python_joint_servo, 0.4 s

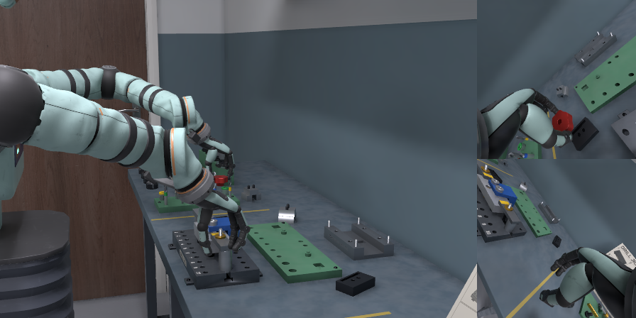R joints 58 98 -69 126 75 -46 57, 426 -325 155, 0 0 -100, 97 26 0, 36, tips 13 15 105, 20 63 106, 5 64 105. L joints 81 60 -82 103 75 -80 104, 555 204 149, 0 0 -100, -98 -18 0, 21, tips 12 -16 104, 13 -62 105, 6 -37 55. Torso joints 310. Base. Camera 204 -1237 500, 26 94 -20, 96 -27 -1
right.servo_j([1.019, 1.710, -1.204, 2.207, 1.311, -0.804, 0.987])
right.gripper.move(0.036)
right.move_thumb(0.013, 0.015, 0.105)
right.move_index(0.020, 0.063, 0.106)
right.move_middle(0.005, 0.064, 0.105)
left.servo_j([1.410, 1.053, -1.423, 1.792, 1.303, -1.391, 1.815])
left.gripper.move(0.021)
left.move_thumb(0.012, -0.016, 0.104)
left.move_index(0.013, -0.062, 0.105)
left.move_middle(0.006, -0.037, 0.055)
torso.move(0.310)
base.move(0.000, 0.000, 0.000)

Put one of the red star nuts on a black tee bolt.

right.servo_j([1.019, 1.709, -1.205, 2.205, 1.312, -0.804, 0.986])
right.move_middle(0.005, 0.065, 0.105)
left.servo_j([1.460, 0.971, -1.436, 1.942, 1.332, -1.547, 2.014])
left.gripper.move(0.006)
left.move_thumb(0.012, -0.022, 0.103)
left.move_index(0.013, -0.057, 0.104)
